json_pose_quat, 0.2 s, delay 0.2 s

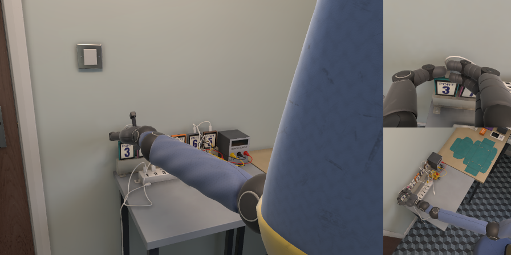R 1085 -319 166, 92 -29 -27, -30 -95 0, 1, tips 0 -13 158, 15 7 158, -15 15 161. Base. Camera 48 349 602, 67 -67 -31, -70 -72 4
{"arm": {"position": [1.085, -0.319, 0.166], "rotation": [0.092, 0.788, -0.122, 0.597], "gripper": 0.001, "thumb": [0.000, -0.013, 0.158], "index": [0.015, 0.007, 0.158], "middle": [-0.015, 0.015, 0.161]}, "base": [0.000, 0.000, 0.000]}

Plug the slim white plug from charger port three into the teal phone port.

{"arm": {"position": [1.085, -0.319, 0.160], "rotation": [0.092, 0.789, -0.122, 0.595], "gripper": 0.000, "thumb": [0.000, -0.005, 0.153], "index": [0.015, 0.004, 0.156], "middle": [-0.015, 0.004, 0.156]}}
